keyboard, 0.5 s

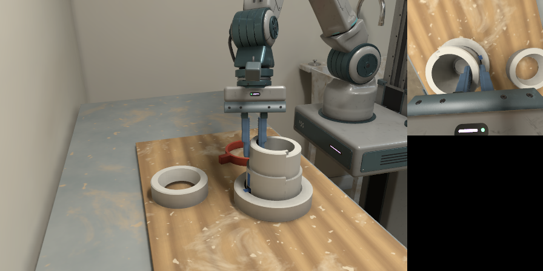R 86 296 616, -2 96 -28, -100 0 6, 16. Base. Camera 416, -1 39 92, 100 3 0

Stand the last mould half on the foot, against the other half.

> f7 s1 x16
